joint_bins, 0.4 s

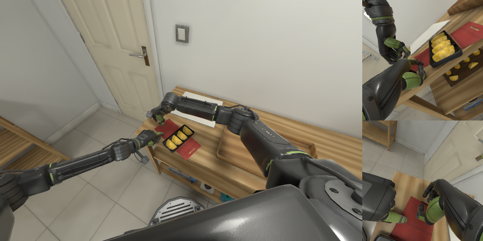R joints 63 19 -75 78 53 -59 30, 555 4 44, -11 4 -99, 86 51 -8, 10, tips 17 29 107, 18 65 108, 7 43 74, -10 40 66, -22 39 60. L joints 56 41 -94 103 12 -26 57, 468 40 -11, 22 -22 -95, -67 68 -31, 0, tips 32 -78 94, 29 -109 122, 5 -40 64, -10 -38 59, -22 -38 54. Torso joints 449. Base. Head -14 50. Camera 97 -18 594, 62 -16 -77, -24 -97 0

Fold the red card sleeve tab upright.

133 134 129 137 132 123 130 137 126 104 141 126 157 142 128 128 128 128 128 128 128 128 128 146 130 117 134 146 133 118 0 128 128 128 128 128 128 128 128 128 128 128 128 128 128 128 128 128 128 128 128 128
